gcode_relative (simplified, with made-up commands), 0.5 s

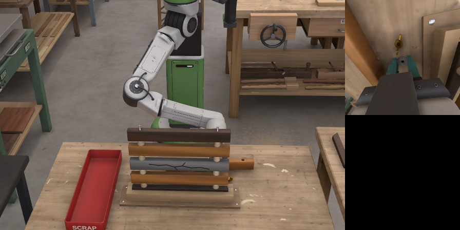R 725 144 752, 0 0 -100, 100 0 0, 28. Base. Camera 2206 87 1967, -85 -6 -53, -6 100 -2

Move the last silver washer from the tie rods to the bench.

G91 G1 X0.3 Y-0.1 Z0.7 A-0.2 B0.2 C0.0 S42.9
